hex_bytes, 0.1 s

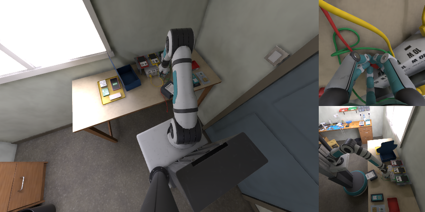R 39 788 774, -5 96 27, -17 -28 95, 16, tips 0 -15 145, 6 -4 142, 14 7 146, -14 10 146, -11 -5 144. Base. Camera 1666, 0 89 46, 100 0 0

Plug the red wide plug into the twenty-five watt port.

80380C8047E97F67FDFE880080080080080080080080080080D7F77FF800800800800800800
